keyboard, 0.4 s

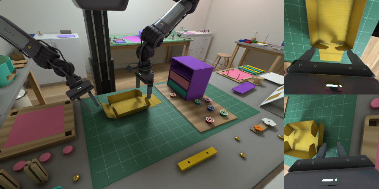R -216 407 479, 53 82 -24, -74 30 -61, 34. L 23 378 595, 0 100 -1, -49 1 87, 108. Base. Camera 455, 3 56 83, 100 -5 0

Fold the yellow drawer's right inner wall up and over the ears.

L> f20 q1
